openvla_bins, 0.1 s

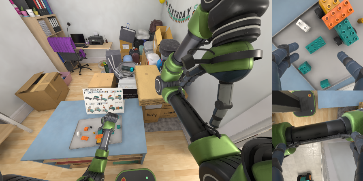R 179 23 266, 0 72 70, -8 -69 72, 126, tips 0 -75 146, 12 74 147, -12 74 147. L -254 348 824, -7 79 61, -84 -38 39, 77, tips 0 49 145, 12 -46 147, -12 -45 146. Base. Camera 1703, 0 -72 -70

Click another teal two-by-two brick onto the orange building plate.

128 128 128 128 128 128 255 128 128 128 128 128 128 128 128 128 137 126 135 125 143 148 112 128 125 128 128 131 128 128 131 128 128 128 128
